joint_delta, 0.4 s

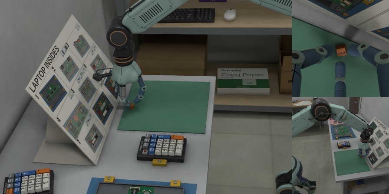R joints -2 51 68 0 55 101, 616 18 32, -1 0 -100, -16 -99 0, 26, tips 0 -21 146, 18 11 147, -18 10 147. Torso joints 290. Base. Camera 338 1250 960, 14 -80 -59, -99 -12 -8

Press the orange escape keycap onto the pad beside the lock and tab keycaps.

R500508499500493505501i500500500m500500500 B500500500
